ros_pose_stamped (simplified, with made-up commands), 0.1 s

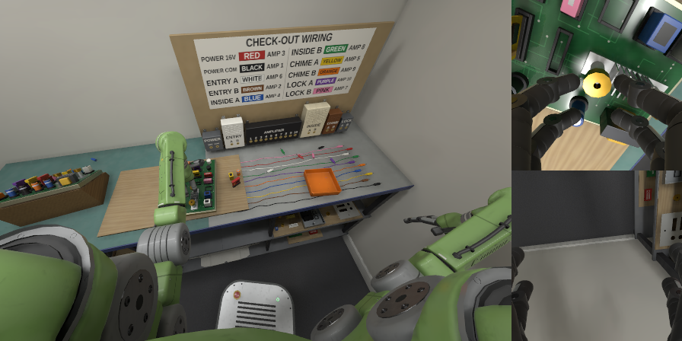R 319 -543 126, 0 0 -100, 98 20 0, 126, tips 18 -74 147, 18 74 147, -18 74 147, -18 -74 147. L 478 331 79, -5 7 -100, -80 -60 0, 30, tips 19 23 146, 18 -23 147, -18 -23 146, -18 23 146. Base. Camera 108 6 711, 62 5 -79, 9 -100 0
right_pose: {position: {x: 0.3187, y: -0.5426, z: 0.1260}, orientation: {x: -0.631, y: -0.776, z: 0.000, w: 0.000}}
right_gripper: {position: 0.1261}
right_thumb: {thumb_x: 0.0184, thumb_y: -0.0738, thumb_z: 0.1467}
right_index: {index_x: 0.0184, index_y: 0.0737, index_z: 0.1467}
right_middle: {middle_x: -0.0184, middle_y: 0.0737, middle_z: 0.1467}
right_ring: {ring_x: -0.0184, ring_y: -0.0737, ring_z: 0.1467}
left_pose: {position: {x: 0.4784, y: 0.3313, z: 0.0792}, orientation: {x: -0.893, y: 0.448, z: 0.037, w: 0.020}}
left_gripper: {position: 0.0298}
left_thumb: {thumb_x: 0.0189, thumb_y: 0.0226, thumb_z: 0.1464}
left_index: {index_x: 0.0184, index_y: -0.0233, index_z: 0.1466}
left_middle: {middle_x: -0.0184, middle_y: -0.0230, middle_z: 0.1463}
left_ring: {ring_x: -0.0184, ring_y: 0.0228, ring_z: 0.1462}
base: {forward: 0.0000, left: 0.0000, turn_left: 0.000}

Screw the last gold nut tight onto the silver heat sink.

right_pose: {position: {x: 0.3186, y: -0.5426, z: 0.1262}, orientation: {x: -0.631, y: -0.776, z: -0.001, w: 0.000}}
right_middle: {middle_x: -0.0184, middle_y: 0.0736, middle_z: 0.1467}
left_pose: {position: {x: 0.4725, y: 0.3248, z: 0.0787}, orientation: {x: -0.976, y: 0.214, z: 0.041, w: 0.011}}
left_gripper: {position: 0.0297}
left_thumb: {thumb_x: 0.0189, thumb_y: 0.0224, thumb_z: 0.1463}
left_index: {index_x: 0.0184, index_y: -0.0234, index_z: 0.1465}
left_middle: {middle_x: -0.0184, middle_y: -0.0231, middle_z: 0.1462}
left_ring: {ring_x: -0.0184, ring_y: 0.0230, ring_z: 0.1462}
base: {forward: -0.0001, left: 0.0002, turn_left: 0.000}
